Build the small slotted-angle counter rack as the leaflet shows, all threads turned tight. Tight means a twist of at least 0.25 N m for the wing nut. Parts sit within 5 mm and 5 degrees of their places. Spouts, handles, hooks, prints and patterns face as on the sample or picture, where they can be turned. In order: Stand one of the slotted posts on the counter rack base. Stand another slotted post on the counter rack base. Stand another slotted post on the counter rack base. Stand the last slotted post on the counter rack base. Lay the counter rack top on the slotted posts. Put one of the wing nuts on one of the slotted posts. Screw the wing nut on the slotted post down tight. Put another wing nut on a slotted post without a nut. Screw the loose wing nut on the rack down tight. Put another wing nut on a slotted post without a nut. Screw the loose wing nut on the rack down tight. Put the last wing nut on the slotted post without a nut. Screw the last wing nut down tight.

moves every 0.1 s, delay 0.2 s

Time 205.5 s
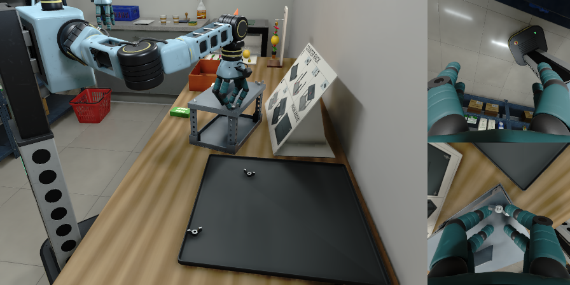C529 R513596481500600499416500445018t517483631i519517632m481516631r481484631e458554430 L383561616500600500514500401111t519566631i519434631m481434631r481566631e313532633

R495475490500459500500
R499479484500475500500t500499500i500499500
R507486470t498498501i500502500
R514496453500499500500
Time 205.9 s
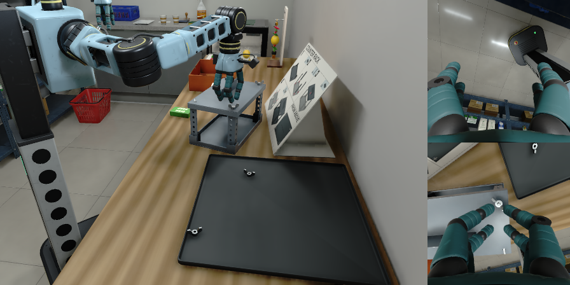C529 R511590480500600500452500412011t521486630i519514631m481516631r481484631e457551428 L382561617500600500514500401111t519566631i519434631m481434631r481566631e313532633

R517506441e483482488
R518514436499503500500
R517526440
R515540449499503499500
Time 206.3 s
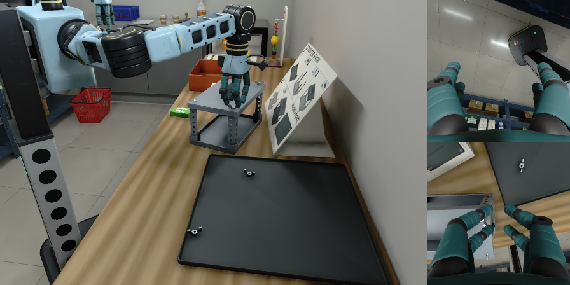C529 R516589464499600500455500411015t519484631i519516631m481516631r481484631e452546425 L383561616500600500514500401111t519566631i519434631m481434631r481566631e313532633

R511553461499503499500
R507562472499503499500
R504562482
R501556490500502499500
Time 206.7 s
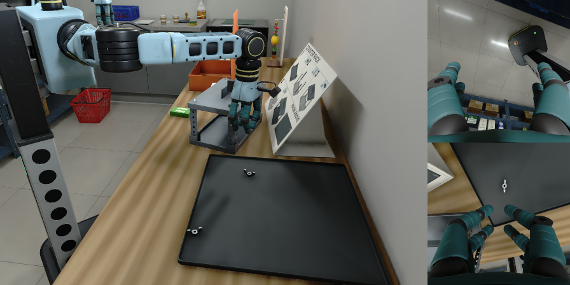C529 R522603448499600500452500412016t518484631i519516631m481516631r481484631e449543423 L383561616500600500514500401111t519566631i519434631m481434631r481566631e313532633

R500541496500502499500
R498523499
hold
hold
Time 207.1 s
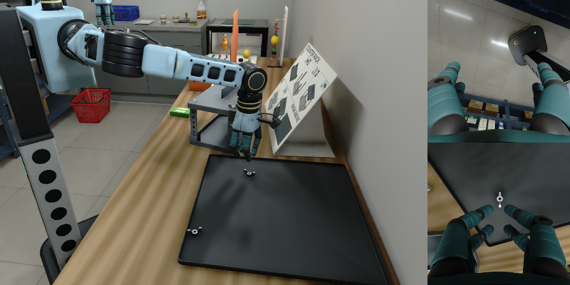C529 R523620444500600500451500413016t518484631i519516631m481516631r481484631e451546424 L383561616500600500514500401111t519566631i519434631m481434631r481566631e313532633

hold
hold
R506510496
R512521492500499500500
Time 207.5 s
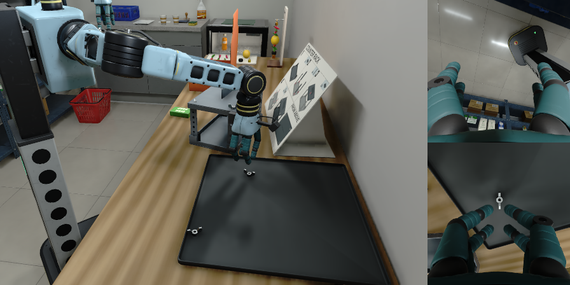C529 R522622444500600500450500413016t518484631i519516631m481516631r481484631e451546424 L383561616500600500514500401111t519566631i519434631m481434631r481566631e313532633

R511527492
R506525496
R501519499
R499514500
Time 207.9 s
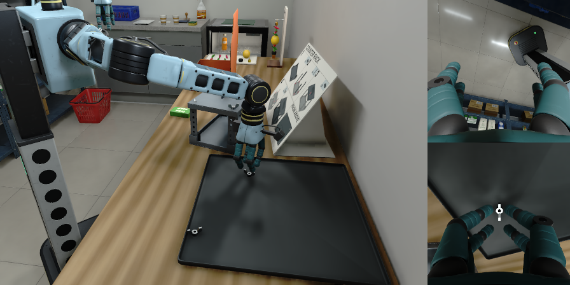C529 R526629442500600500451500413016t518484631i519516631m481516631r481484631e454551426 L383561616500600500514500401111t519566631i519434631m481434631r481566631e313532633

R498508500
hold
hold
hold
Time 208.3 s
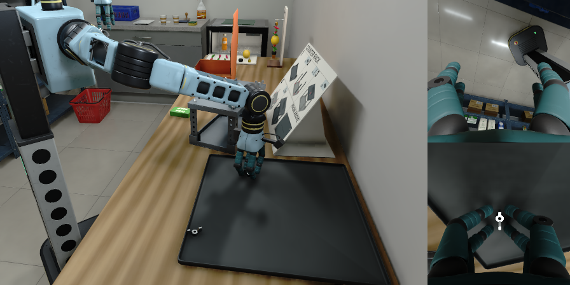C529 R526634442500600500451500413016t518484631i519516631m481516631r481484631e455553427 L383561616500600500514500401111t519566631i519434631m481434631r481566631e313532633

hold
R499499500t500506500i500496500m500495500r500505500
R499500500
Rt500506500i500496500m500495500r500505500
Rt500506500i500495500m500495500r500505500
Rt500506500m500495500r500505500
